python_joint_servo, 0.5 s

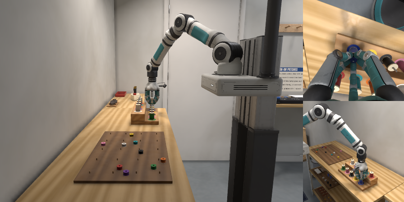R joints 52 53 84 0 43 -104, 435 -481 86, 0 0 -100, 61 79 0, 17, tips 0 -16 147, 15 -5 147, 10 13 146, -10 13 147, -15 -5 147. Torso joints 808. Base. Camera 455 1190 396, -1 -98 -18, -100 1 1
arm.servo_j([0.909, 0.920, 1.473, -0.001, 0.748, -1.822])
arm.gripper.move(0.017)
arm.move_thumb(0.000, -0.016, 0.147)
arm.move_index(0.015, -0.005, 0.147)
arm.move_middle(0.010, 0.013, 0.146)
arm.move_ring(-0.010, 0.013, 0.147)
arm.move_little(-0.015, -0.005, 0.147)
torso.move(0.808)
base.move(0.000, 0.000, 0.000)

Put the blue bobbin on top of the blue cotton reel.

arm.servo_j([0.909, 0.921, 1.472, -0.002, 0.748, -1.822])
arm.gripper.move(0.025)
arm.move_thumb(0.000, -0.021, 0.146)
arm.move_index(0.020, -0.007, 0.147)
arm.move_middle(0.013, 0.018, 0.146)
arm.move_ring(-0.014, 0.018, 0.147)
arm.move_little(-0.020, -0.006, 0.147)
